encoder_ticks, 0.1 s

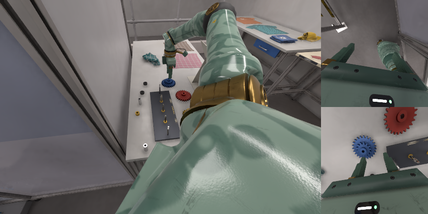R joints -32 109 -2 64 -76 74 -84, 362 -685 958, -1 0 -100, -57 82 0, 50. L joints -12 132 7 112 146 -74 43, 409 388 1097, 1 -1 -100, 0 -100 1, 110. Torso joints 347. Base. Head -62 48. Camera 100 -70 1381, 31 -59 -74, -88 -47 0
1686,3289,2022,2778,1188,2885,1092,50,1915,3554,2122,3319,3706,1205,2541,110,347,0,0,2048,1342,2595

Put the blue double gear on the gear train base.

1447,3325,2164,2599,1304,2901,970,50,1916,3555,2122,3318,3707,1205,2540,110,346,0,0,2048,1342,2595
